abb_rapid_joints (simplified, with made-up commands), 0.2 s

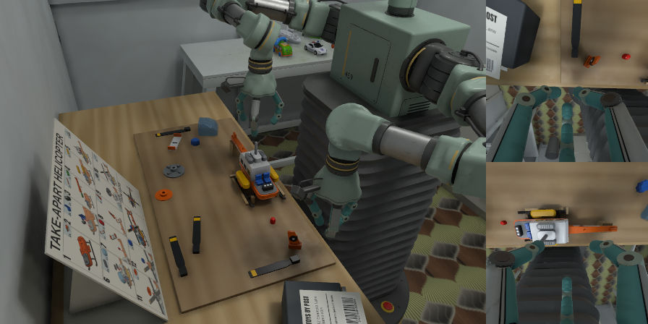R joints 103 25 -96 126 -112 100 11, 365 -62 183, 1 0 -100, -53 -85 0, 79, tips 0 -48 147, 41 24 147, -41 24 147. L joints 99 65 -104 135 -123 100 -21, 349 293 124, 0 0 -100, 52 -86 0, 23, tips 0 19 147, 17 -10 147, -17 -9 146. Torso joints 352. Base. Camera 734 745 686, -31 -75 -58, -93 37 2
T_ROB_R: MoveAbsJ [103.1,24.7,-95.9,125.7,-111.9,99.6,11.2], v10, fine, tool0;
T_ROB_R: g_MoveTo 79.4;
T_ROB_R: Set_thumb [0.0,-47.7,146.9];
T_ROB_R: Set_index [41.3,23.9,146.8];
T_ROB_R: Set_middle [-41.4,23.8,146.7];
T_ROB_L: MoveAbsJ [98.8,65.3,-104.1,134.7,-123.0,100.2,-20.7], v10, fine, tool0;
T_ROB_L: g_MoveTo 22.5;
T_ROB_L: Set_thumb [0.0,19.5,146.9];
T_ROB_L: Set_index [16.5,-9.6,146.5];
T_ROB_L: Set_middle [-16.8,-9.4,146.5];
Set_torso [352.0];
Set_base [0.0,0.0,0.0];

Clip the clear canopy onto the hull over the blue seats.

T_ROB_R: MoveAbsJ [102.4,35.7,-99.7,127.9,-114.3,98.6,7.7], v300, fine, tool0;
T_ROB_R: g_MoveTo 80.0;
T_ROB_R: Set_thumb [0.0,-48.5,146.3];
T_ROB_R: Set_index [41.7,24.1,146.8];
T_ROB_R: Set_middle [-42.0,24.1,146.7];
T_ROB_L: MoveAbsJ [98.8,65.4,-104.1,134.7,-123.0,100.2,-20.8], v10, fine, tool0;
T_ROB_L: g_MoveTo 22.7;
T_ROB_L: Set_thumb [0.0,19.1,147.2];
T_ROB_L: Set_index [16.7,-9.5,146.8];
T_ROB_L: Set_middle [-17.2,-9.4,146.9];
Set_base [0.1,0.1,0.0];
